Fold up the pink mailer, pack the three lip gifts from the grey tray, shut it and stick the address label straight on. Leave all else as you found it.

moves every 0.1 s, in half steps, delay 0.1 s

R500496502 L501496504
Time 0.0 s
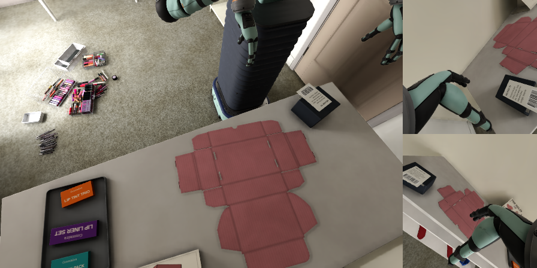C566 R535610372500600500526500404081t513490603i518589604m503590605e470604420 L631601365500600500474500596081t513510603i518411604m503410605e680592424

B500498500
B502492501
B504484502
R496500499 B505475503
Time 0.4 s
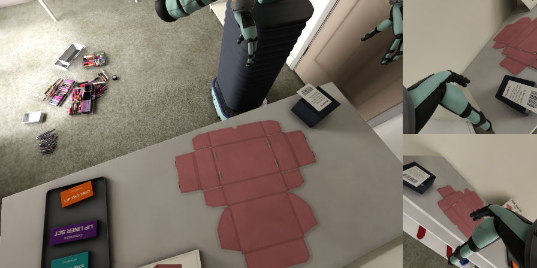C566 R533610371500600500527500404081t513490603i518589604m503590605e467604418 L629601364500600500473500596081t513510603i518411604m503410605e677591423

L491498496 B507467504
B509460505
B510454506
B511448507
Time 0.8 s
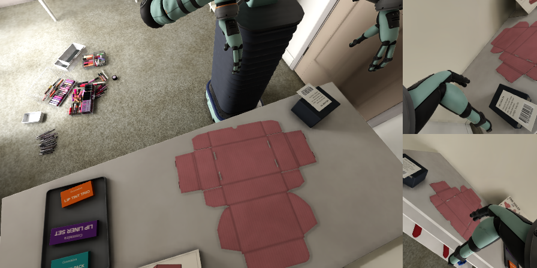C566 R519610362500600500528500404081t513490603i518589604m503590605e453604409 L614601356500600500472500596081t513510603i518411604m503410605e662592416

B512443507
B513439507
B514436508
B514433509
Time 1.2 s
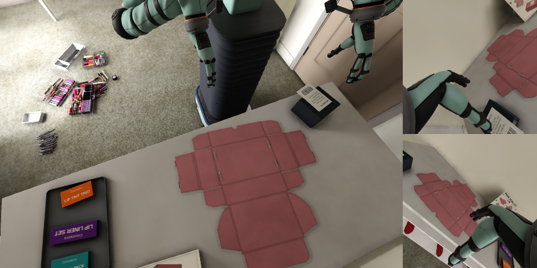C566 R498610348500600500530500405081t513490603i518589604m503590605e430604393 L593601344500600500470500595081t513510603i518411604m503410605e640592405

B514432508
B515431508
B515432508
B514434508
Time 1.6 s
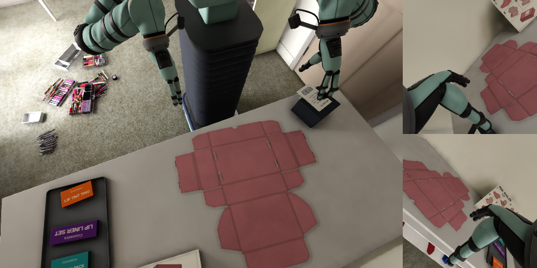C566 R473610331500600500533500406081t513490603i518589604m503590605e405604375 L569601330500600500467500594081t513510603i518411604m503410605e614591393

B513438508
B513441508
B512446507
B511451506
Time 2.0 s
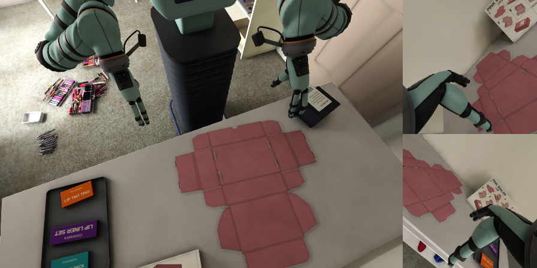C566 R453610316500600500535500406081t513490603i518589604m503590605e384604358 L549601317500600500465500594081t513510603i518411604m503410605e593592381

B509457505
B507464504
B506472504
B505480503
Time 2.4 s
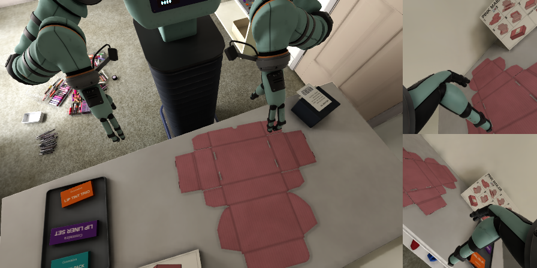C566 R440611307500600501536500407081t513490603i518589604m503590605e371604348 L536601309500600500464500593081t513510603i518411604m503410605e579592374

B503487501
hold
hold
hold
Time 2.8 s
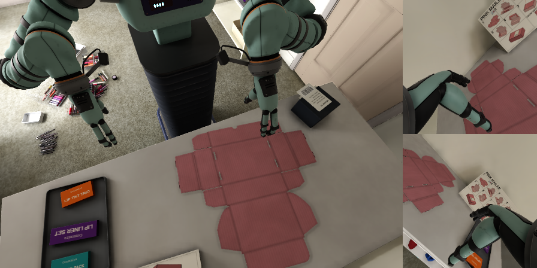C566 R438610305500600500537500407081t513490603i518589604m503590605e369604345 L534601307500600500463500593081t513510603i518411604m503410605e577592372

hold
hold
hold
R500504500e463442492 L498504500e523472501
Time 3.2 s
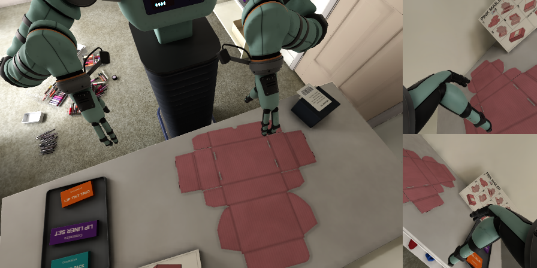C566 R438610305500600500537500407081t513490603i518589604m503590605e369604346 L534601307500600500464500593081t513510603i518411604m503410605e576591372

R502516501e455434490 L500518502e549432499
R502526501502500500500e486504493 L503526503e553418498
R502528500e507540494 L505522505e539422499
R501516498e505524497 Le523426501
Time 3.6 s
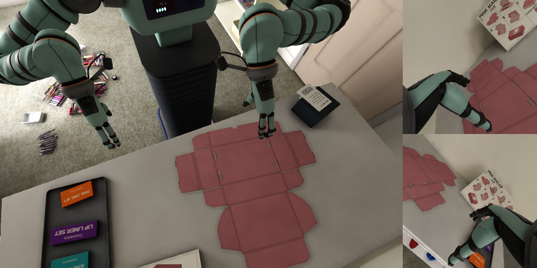C566 R438616304500600502536501407081t513490603i518589604m503590605e364601344 L534607307501600500463500593081t513510603i518411604m503410605e586576371

Re501506498 Le509448502
hold
R499496506
hold
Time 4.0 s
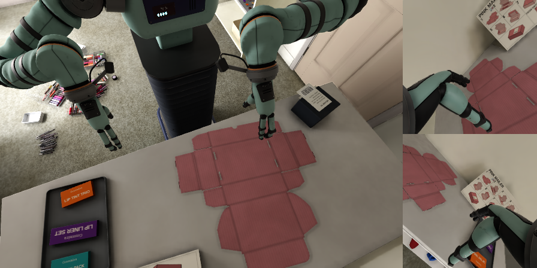C566 R438617304500600501536501407081t513490603i518589604m503590605e364601344 L534606308500600500463500593081t513510603i518411604m503410605e587569372

R502498501500500502500
Lt509494502i500496498m500498500
Lt536473499i502487494m500491498
Lt550447486i503476485m500481495
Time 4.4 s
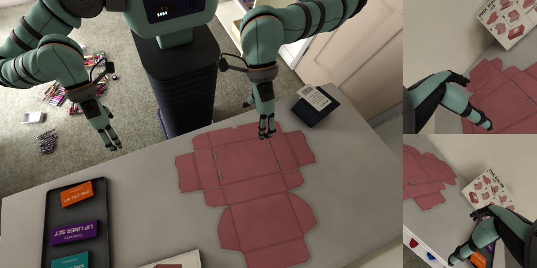C566 R439617304500600502536502407081t513490603i518589604m503590605e364601344 L534606307500600500463500593081t525504605i518408603m503408605e587569372

Lt539428469i504474481m500471488
Lt502426460i503480483m500474486
Lt486450471i502489489m500481486
Lm500490491
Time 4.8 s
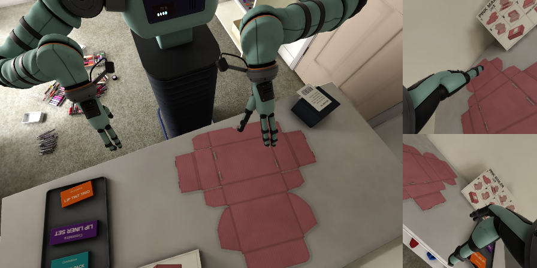C566 R438617304500600502536502407081t513490603i518589604m503590605e364601344 L534606308500600500463500593031t558423568i522382585m503376591e587569372

Lt489491494i501497496
Lt493496498
Rt509506502i500504498m500502500
Rt536527499i501513494m500509498
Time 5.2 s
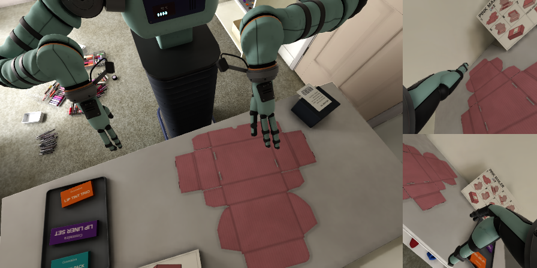C566 R439617304500600502536502407081t514490604i518590604m503590605e364601344 L534606307500600500463500593024t547413563i522382585m503372586e587569372

Rt550553486i503524485m500518495
Rt539572469i504526481m500529488
Rt502574460i504520483m500527486
Rm500516490
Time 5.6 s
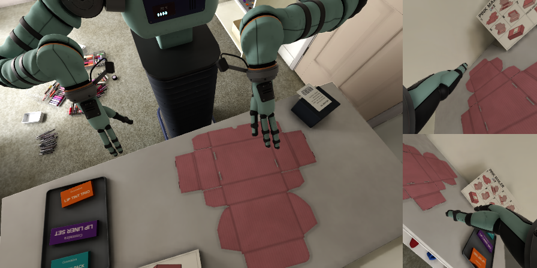C566 R439617304500600502536502407044t566560579i521614589m503619595e364601344 L534606307500600500463500593024t546413562i522382584m503372586e587569372

Rt482526484m500509492
Rm500505494
Rt495504498i500502497 L503498503
R512506497502494500500i500501499 L517510504502502501500
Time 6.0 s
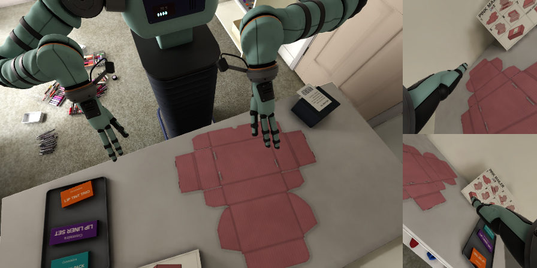C566 R438617304500600502536502407025t549586563i522619584m503628587e364601344 L534607308500600500463500593024t546413562i522382584m503372586e587570372

R528520487506486501500 L538524505503506503500
R544532477510480500500 L559538505506510507500
R555540471511476502500i500501499e555546471 L574548507508512508500
R562544467513472501500i500501499e564548468 L582554507508514508500
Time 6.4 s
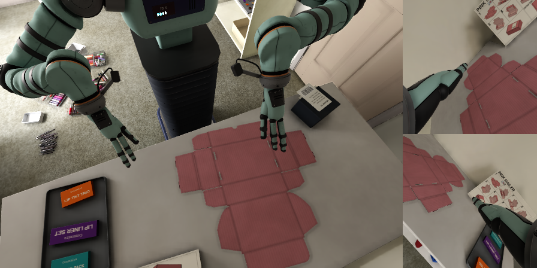C566 R447624300498600509549508413024t547587563i523620583m503628586e372608339 L545615309496600505470494595024t546413562i522382584m503372586e594576381

R566546466513470501500e569542469 L586556506508514508500i500498497
R565548464512470499500i500501499e573536470 L586558506509514510500
R565550462512472499500e575530470 L584556507508514508500
R565550460515472501500e579524469 L584556507508514508500
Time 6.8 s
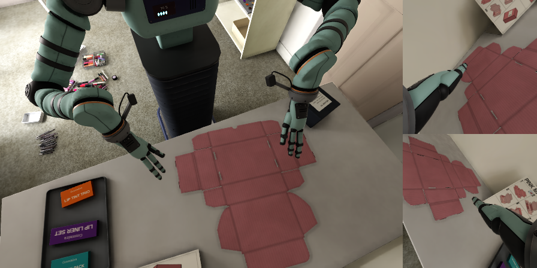C566 R461635292494598519567518428025t547587563i523621582m503628586e387615332 L564628310490599512481486597024t546413562i522382584m503372586e600583393

R564550458515470501500i500500499 L585558504508514508500
R562552459510474500500 L585558503508514508500
R555556462508480500500 L583558503508514508500
R542556469506486499500i500500499 L573556503508512506500
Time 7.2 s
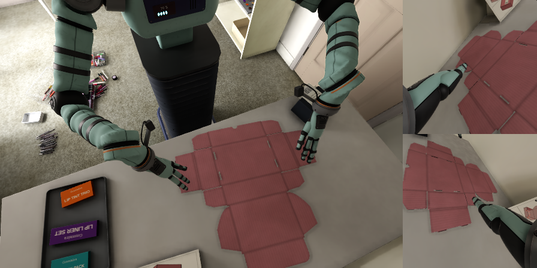C566 R475647283489596527579525445024t547587563i522619583m503628586e405618327 L583641311484597521493478597024t546413562i522382584m503372586e600589397

R527556477504494499500i500500499 L560558500507510504500
R513550487 L540558495505504503500
R504542493500504498500i500500499 L520556491
R499524496 L508546490500496498500
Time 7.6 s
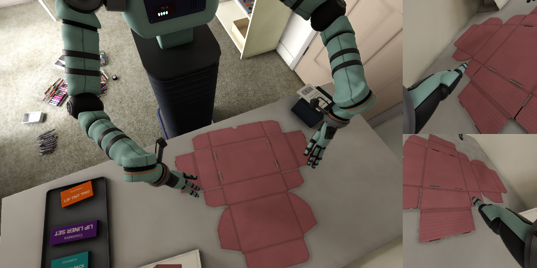C566 R479659279488595529580526447023t547587563i522617586m503628586e412621327 L593655310481595525498474597024t546413562i522382584m503372586e596595394

Ri500504496 L500536492500496498500
R499498502498502500500 L497520497
L498506499
L498498500
